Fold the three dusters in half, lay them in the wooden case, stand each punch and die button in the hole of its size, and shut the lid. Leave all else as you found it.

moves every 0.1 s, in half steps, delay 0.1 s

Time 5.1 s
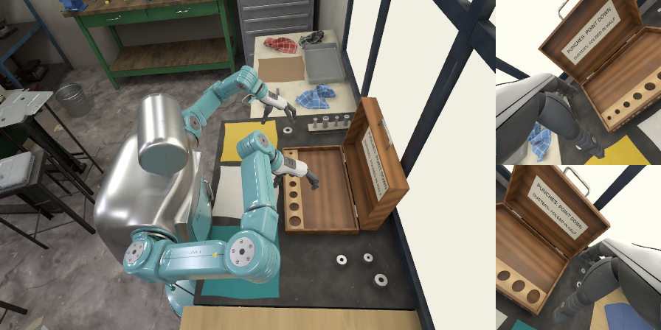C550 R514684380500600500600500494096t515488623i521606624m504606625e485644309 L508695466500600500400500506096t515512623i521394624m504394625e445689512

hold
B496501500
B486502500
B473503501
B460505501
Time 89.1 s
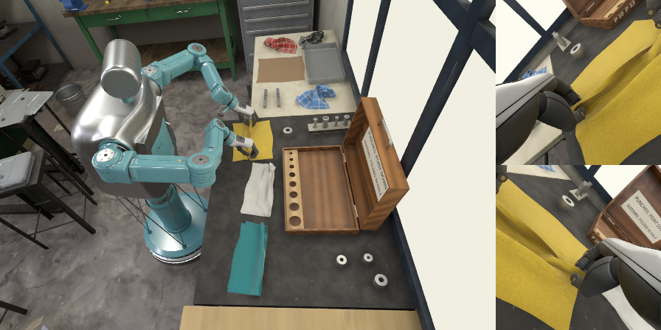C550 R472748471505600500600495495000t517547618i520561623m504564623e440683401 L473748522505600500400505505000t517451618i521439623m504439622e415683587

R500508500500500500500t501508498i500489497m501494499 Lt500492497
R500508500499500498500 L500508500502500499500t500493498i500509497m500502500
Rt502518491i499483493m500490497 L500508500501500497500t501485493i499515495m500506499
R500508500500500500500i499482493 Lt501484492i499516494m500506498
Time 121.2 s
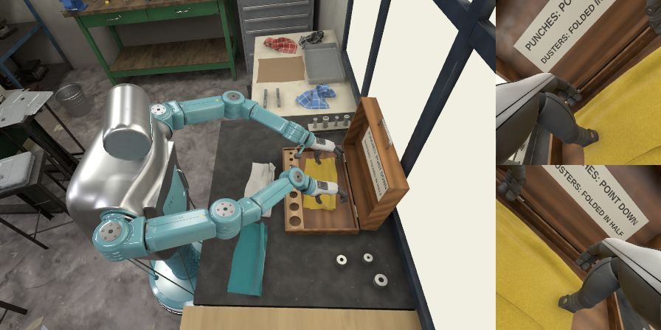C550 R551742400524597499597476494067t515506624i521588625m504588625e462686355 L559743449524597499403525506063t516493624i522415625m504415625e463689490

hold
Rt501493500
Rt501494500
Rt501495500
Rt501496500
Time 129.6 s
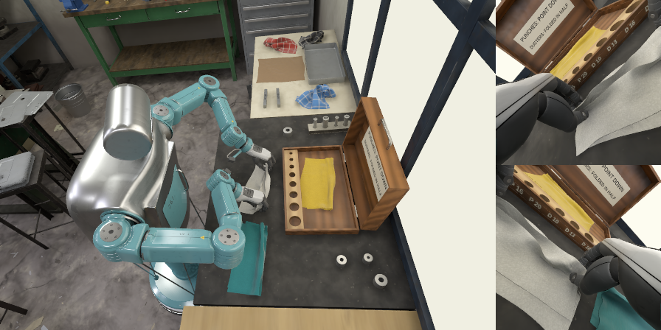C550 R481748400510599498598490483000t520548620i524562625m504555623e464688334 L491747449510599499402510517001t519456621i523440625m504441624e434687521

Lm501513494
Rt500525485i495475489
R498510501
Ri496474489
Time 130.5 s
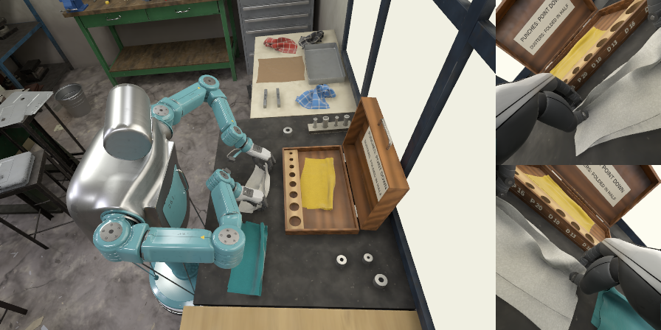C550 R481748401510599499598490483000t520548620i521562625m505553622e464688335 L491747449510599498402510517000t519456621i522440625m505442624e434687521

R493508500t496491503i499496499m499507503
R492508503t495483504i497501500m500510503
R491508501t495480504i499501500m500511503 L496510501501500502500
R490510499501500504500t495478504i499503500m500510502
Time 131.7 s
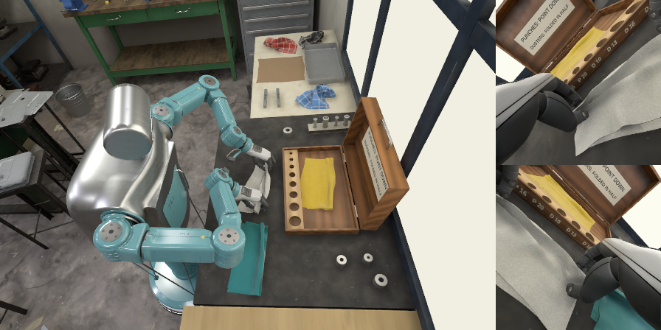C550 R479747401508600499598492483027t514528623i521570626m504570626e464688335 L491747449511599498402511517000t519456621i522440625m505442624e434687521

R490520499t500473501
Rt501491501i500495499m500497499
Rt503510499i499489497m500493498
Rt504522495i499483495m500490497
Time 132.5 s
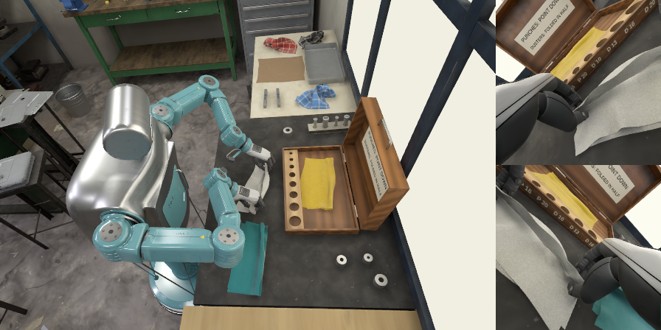C550 R477748402506600499598494484010t514533621i520555621m504561623e464689335 L491747449511599498402511517000t519456621i522440625m505442624e434687521

Rt501499502i501503502
Rt501498502
Rt501497502
Ri500501501
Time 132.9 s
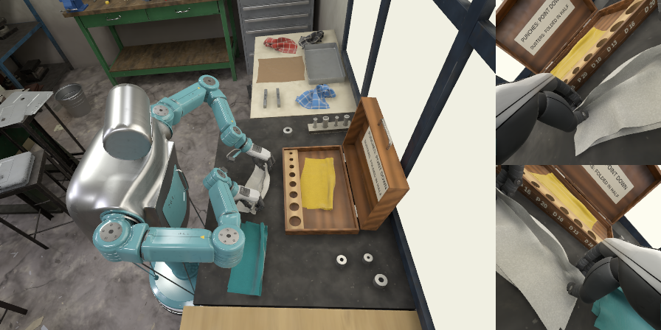C550 R477747402506600499598494483012t514531622i521558624m504560624e464689335 L491747449511599498402511517000t519456621i522440625m505442624e434687521

R502516496499500498500t501497501m500499501
Rt501497501i500501501
hold
R503518498
hold
R503516498498500501500t501496501i500502500m500501500
R505514497499502506500t501498501i500503500m500503500
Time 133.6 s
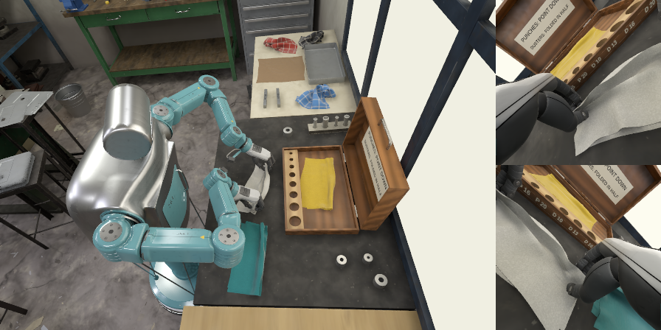C550 R477747401507600499598493484013t514530623i521559625m504559625e464689335 L491747449511599498402511517000t519456621i522440625m505442624e434687521

R507514496500502507500t501499502i500505501m500504500
R507512496500500507500t501497502i500501501m500499500
R507512496499500506500t501502501i500498500
R506514498t501504501i500496500m500496500
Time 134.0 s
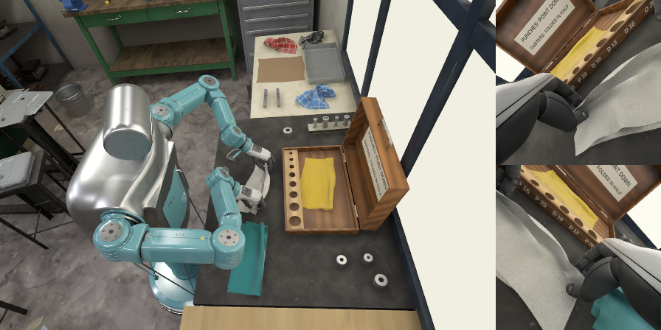C550 R478747401502600500599498483018t515529624i521562625m504562625e464688334 L491747449511599498402511517000t519456621i522440625m505442624e434687521

Rt500502500i500495500m500495500
R505516497t501500500i500495500m500495500 Li497527488
Ri500494500m500495500
Ri500494500m500495500
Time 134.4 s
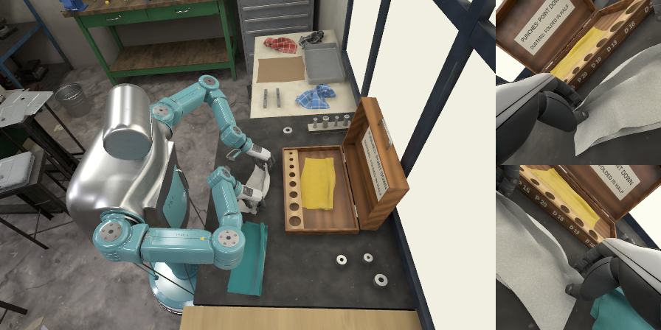C550 R478747401501600500599499483014t514527625i521558626m504557625e464688334 L491747449511599498402511517000t519456621i522440625m505442624e434687521

Ri500493500m500494500
Ri500492499m500494500 Li498527487
Rt501505500i500496499m500497499
Rt502522495i499488495m501493496
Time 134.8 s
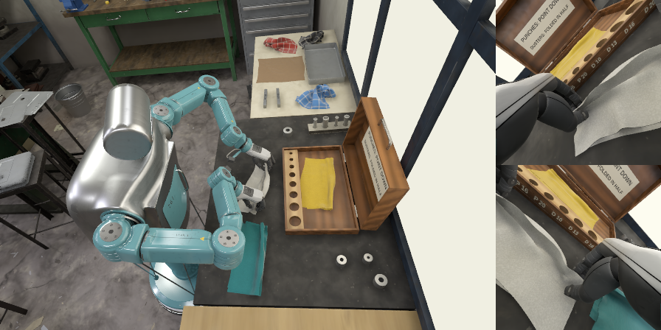C550 R479747401501600500599499483012t514525625i521551626m504553626e464688334 L491747449511599498402511517000t518457621i521440626m505443624e434687521

Rt504536487i497480490m501488493 Lt502472485
Rt506543480i497476486m501485491
Rm501488493
hold
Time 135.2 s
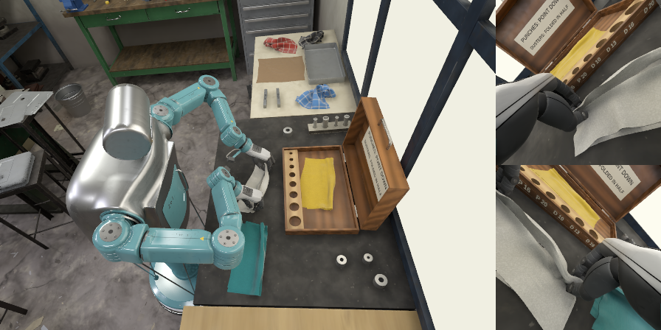C550 R478747401500600500599499484000t514531624i521543623m504547623e464688334 L490747449511599498402511517000t518456621i520440626m505443624e434687521

Rt506539481m501489494 Lm500512494
Rt506539481i497479487 Li499528487
R505510497t506540481i497478487m501489494 L499508503
R507502496m502489494 L499500503501500504500t502472484
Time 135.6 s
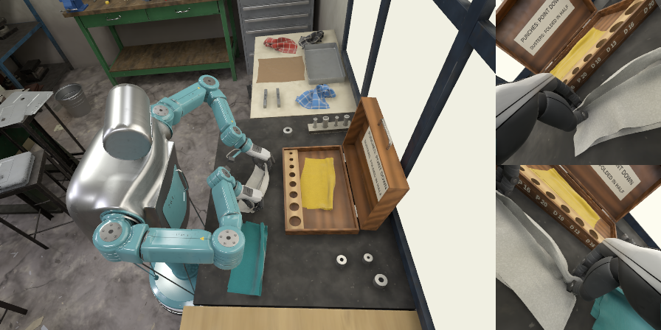C550 R478747401500600500599500484000t514532624i520544623m503546623e464688334 L490747449511599498402511517000t518456621i520440626m504443624e434687521

R509490496m502488494 L501486502502500506500
R512474497500502500500t506540480 L504470502502500506500m501513494
R513458498m501488493 L507458503t502471484
R519450500502500499500t507538481 L509450503502498503500
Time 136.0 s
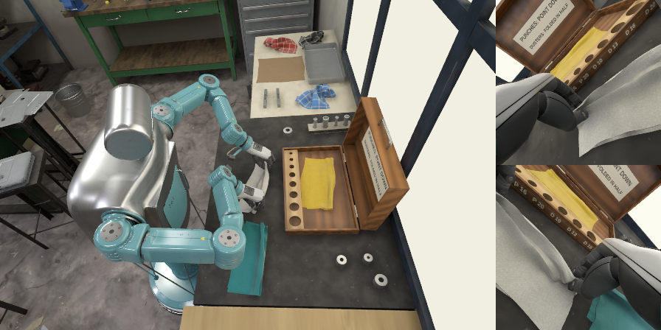C550 R480745401500600499599500483000t513535623i521545624m504546624e464686333 L491744449507600499402508517000t518457621i521440626m503443624e434686521

R522448500502498499500 L515446505502498503500
R525446502499496498500m501487492 L516446506501498504500i498528487
R528446506499496498500 L518448510501496504500
R530450509 L521450510t502470483i498528486
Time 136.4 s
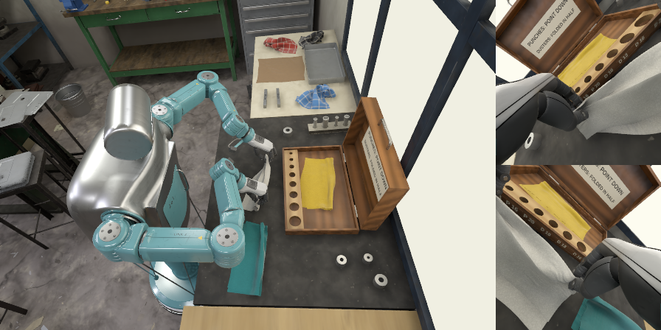C550 R484734401501600500599499484000t513536623i521545624m504547625e465680332 L493733450505600499401505516000t518457622i521440626m503443625e435681521

R533454510501496497500 L525454510501496502500i498528486m502513494
R535460510 L527460511500496500500
R541464512501496497500 L529464512500496500500
R546468513499494496500 L533470514500494500500e509482496
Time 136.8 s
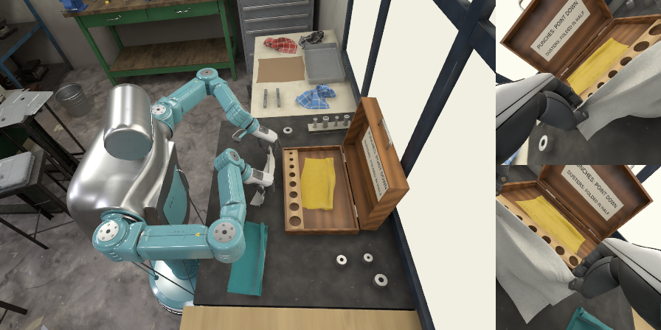C550 R491724403502600500599498486000t513536623i521545624m504547625e466673333 L498723452504600500401504513000t518457622i521441626m505444625e437678521

R546472513 L538472514500494500500
R544476512501496497500 L536478515500496500500
R538482511501496497500 L532484513500496500500t502469483
R530490509 L523490509
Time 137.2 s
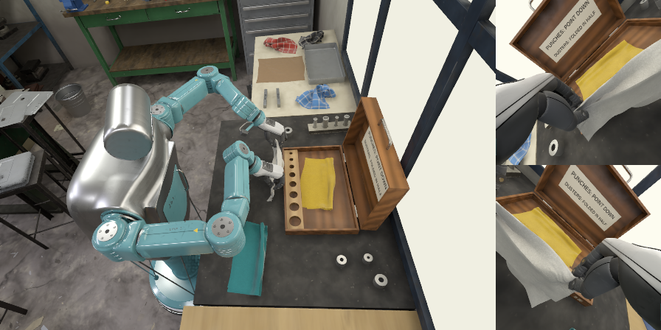C550 R501717406504600500599496490000t513536623i521545624m504547625e466669335 L505717455503600500400503509000t518457622i521441626m505444625e439675520

R518494505499498498500 L516494506
R508498502 Li498529486
hold
hold
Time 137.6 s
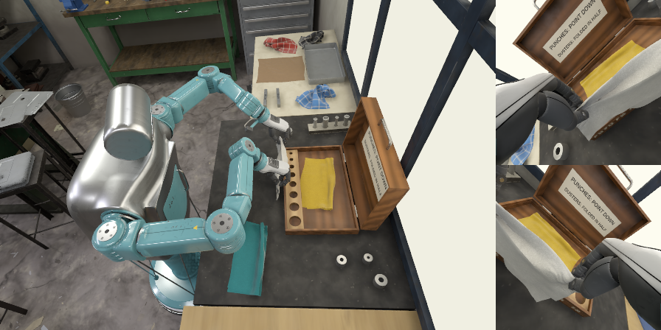C550 R505716407505600499599495491000t512536623i521545624m504547625e466668336 L509716457503600500400503508000t518457622i521441626m505443625e440675519

hold
Lm499514493
hold
hold
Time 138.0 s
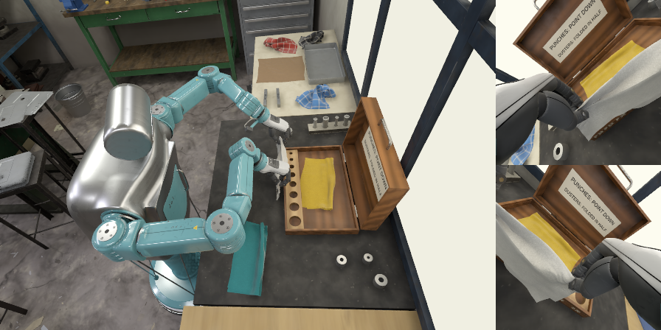C550 R505716407506600499599494491000t512536623i521545624m504547625e466668336 L509716457504600500400504508000t518457622i521441626m505443625e440675519

hold
Lt502468482
hold
hold
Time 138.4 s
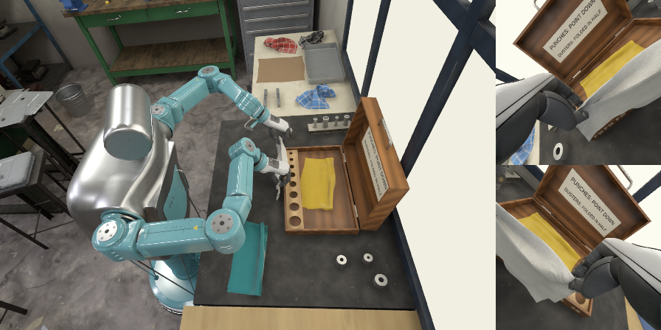C550 R505716407506600499599494491000t512536623i521545624m504547625e466668336 L509716457504600500400504508000t518457622i521441626m502445625e440675519

hold
hold
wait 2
R506496501 L504498499
R510490501 L510496501501498497500
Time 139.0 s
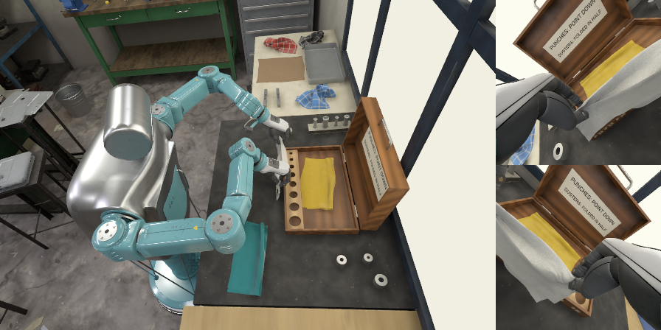C550 R505716407506600499599494491000t512536623i521545624m504547625e466668336 L509716457504600500400504508000t518457622i521441626m502444625e440675519

R516484502501498497500 L516494502
R521480503 L520494501499500496500
R528480503501498497500e499498503 L526494500499500496500
R532482501501498497500 L531496499499498496500
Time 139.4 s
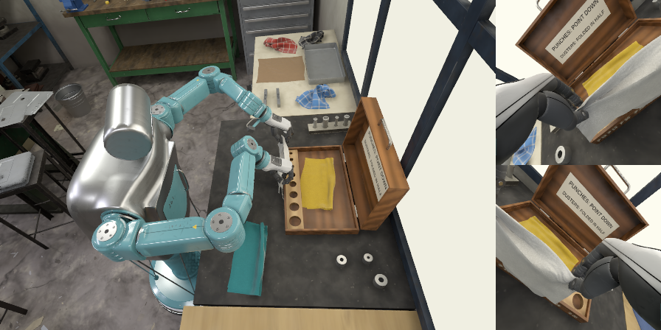C550 R508713407507600499599493492000t512536623i521545624m504547625e466667337 L512715457506600500400506508000t518457622i521441626m502444625e441675518

R535488499501498497500 L533498500499498496500
R538494499 L533500500498498494500
R540500500501500497500 L538504499
R544504498499500496500 L542508499
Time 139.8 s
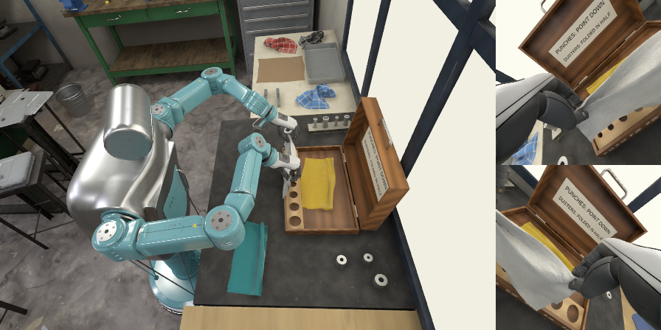C550 R516710407508600500599492493000t512536623i521545624m504547625e466667338 L519714457509600500401509506000t518457622i521440626m502444625e444675516

R546506497 L544514498
R544508498 L539516498501500497500
R535512499 L532518498
R525514498501500497500 L526520500
